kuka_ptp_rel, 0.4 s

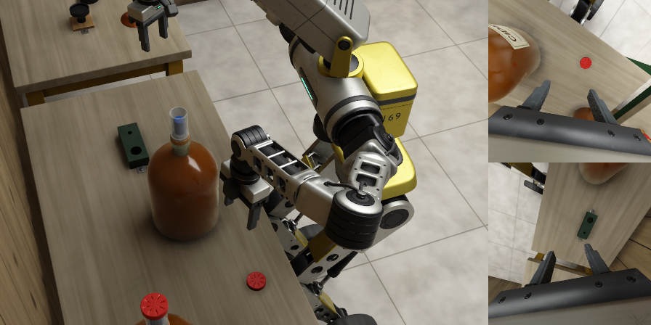R joints 126 55 -102 98 -67 105 -84, 413 -277 1047, 0 0 -100, 79 62 0, 56. L joints 133 53 -122 135 -75 77 -85, 320 195 920, 9 3 -100, -37 93 0, 72. Torso joints 311. Base. Camera 568 1033 2079, -19 -63 -75, -96 27 2

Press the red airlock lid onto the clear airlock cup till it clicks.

R: PTP_REL {A1 -0.04, A2 0.06, A3 -0.02, A4 0.16, A5 -0.04, A6 -0.09, A7 0.08}
L: PTP_REL {A1 -16.71, A2 10.78, A3 -2.22, A4 3.02, A5 -17.05, A6 -2.23, A7 0.14}
SET_torso({t1 0.8})
